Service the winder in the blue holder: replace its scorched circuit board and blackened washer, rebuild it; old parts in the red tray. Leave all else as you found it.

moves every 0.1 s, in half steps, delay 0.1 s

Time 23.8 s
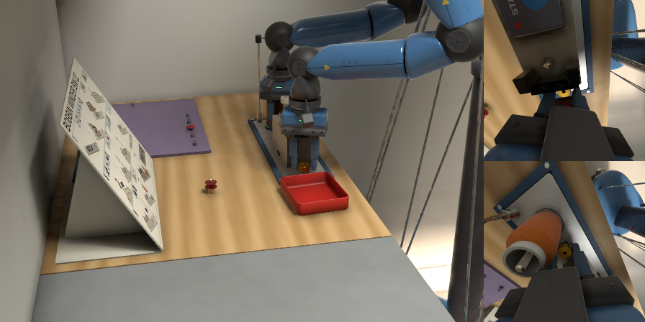C524 R521662654500600500595500470033e598587666 L531662596500600500595500470033e600582562

R500500500500520500500 L500498500500520500500
R500498500500466500500 L500498500500466500500
R500498500500422500500 L500500500500424500500
R500498500500406500500 L500500500500406500500
R500498500500404500500 L500500500500402500500
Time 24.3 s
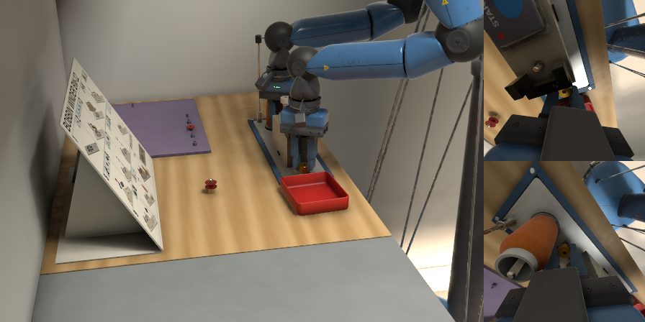C524 R521662654500600500596500472024e598587666 L531662596500600500596500472024e600582562

R500498500500404500500 L500500500500402500500
R500498500500402500500 L500500500500404500500
R500498500500402500500 L500498500500404500500
R500498500500408500510 L500498500500408500510
R500498500500440500500 L500498500500440500500
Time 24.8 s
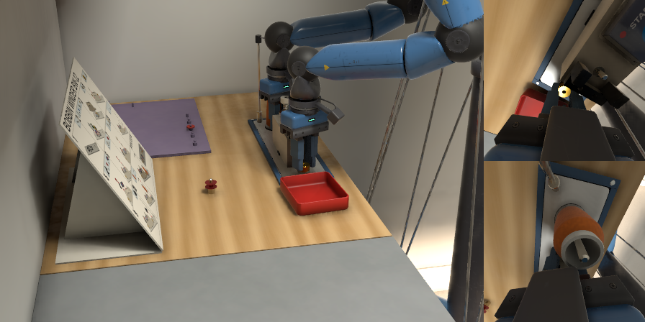C524 R521662654500600500580500560024e598587666 L530662596500600500580500560024e600582562

R500498500500482500500 L500500500500482500500
R500498500500534500500 L500500500500534500500
R500500500500576500500 L502500499500576500500
R500500500500594500500 L500498500500594500500
R500500500500598500500 L500498500500596500500
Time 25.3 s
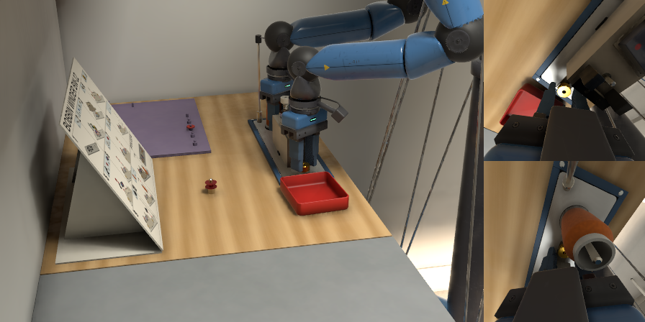C524 R521662654500600500582500558034e598587666 L531662596500600500582500558034e600582562

R500500500500598500500 L500500500500596500500
R502500499500596500500 L500500500500598500500
R502500499500596500500 L500500500500598500500
R500500500500592500466 L500500500500590500466
R500500500500560500500 L500500500500560500500
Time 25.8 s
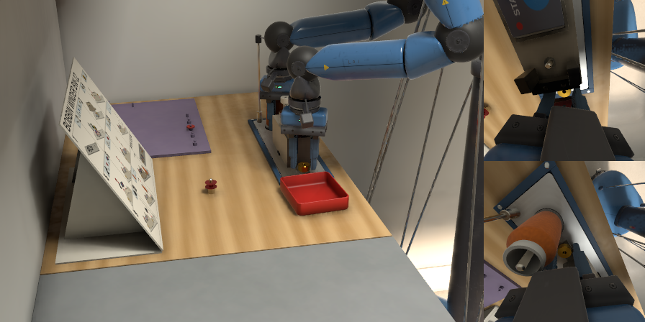C524 R521662654500600500595500470034e598587666 L530662596500600500595500470034e600582562

R500500500500526500500 L500500500500526500500
L500498500500508500500
hold
hold
hold
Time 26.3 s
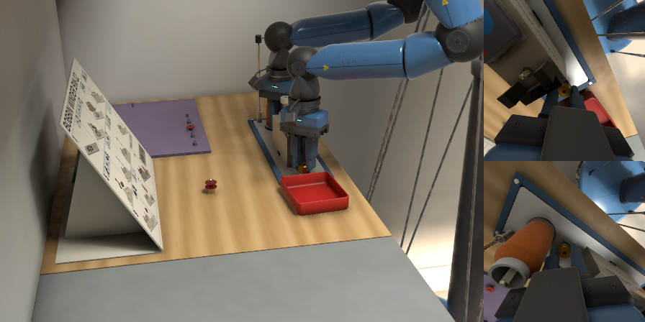C524 R521662654500600500583500444024e598587666 L531662596500600500583500444025e599582562

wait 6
R500498500500460500500 L500498500500458500500
R500498500500418500500 L500498500500418500500
R500498500500404500500 L500498500500404500500
R500498500500404500500 L500498500500404500500
R500498500500402500500 L500498500500402500500
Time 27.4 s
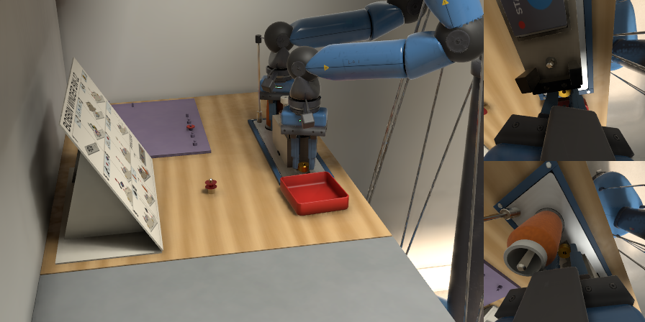C524 R521662654500600500599500489024e598587666 L531662596500600500599500490025e600582562

R500498500500402500500 L500498500500402500500
R500498500498404501500 L500498500500402500500
R500498500500410500510 L500498500500410500510
R500498500500440500509 L500498500500440500509
R500498500500480500500 L500498500500480500500
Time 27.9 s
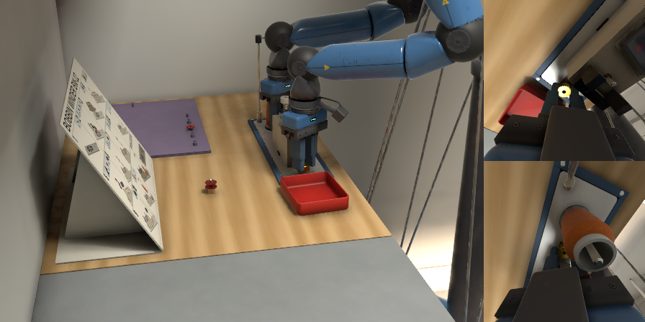C524 R521662654500600500570500572024e598587666 L531662596500600500569500572025e600582562

R500498500500532500500 L500498500500534500500
R500498500500576500500 L502498499500576500500
R500500500500596500500 L502500499500594500500
R500500500500598500500 L500500500500598500500
R500500500500596500500 L500500500500598500500
